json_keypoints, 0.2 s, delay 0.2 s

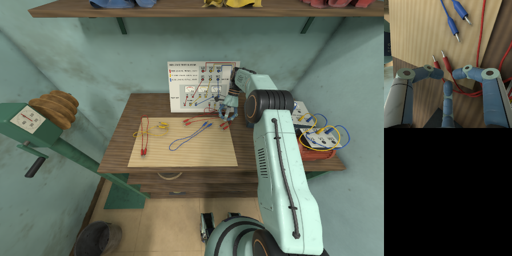R 544 7 939, -47 19 -86, 79 -33 -51, 19, tips 0 -18 133, 15 9 133, -15 9 133. Base. Camera 47 209 1521, 60 -1 -80, -1 -100 0
{"arm": {"points": [601.2, -15.8, 1042.6, 528.7, 13.6, 949.5, 560.0, 0.7, 929.4], "thumb": [0.0, -17.5, 132.7], "index": [15.3, 9.2, 132.5], "middle": [-15.2, 9.2, 132.6]}, "base": [0.0, 0.0, 0.000]}

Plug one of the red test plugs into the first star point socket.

{"arm": {"points": [593.1, -13.7, 1035.2, 521.0, 17.0, 942.2, 552.1, 3.4, 922.0], "thumb": [0.0, -18.0, 132.5], "index": [15.1, 9.1, 132.4], "middle": [-15.8, 8.9, 132.3]}, "base": [0.1, 0.0, 0.000]}
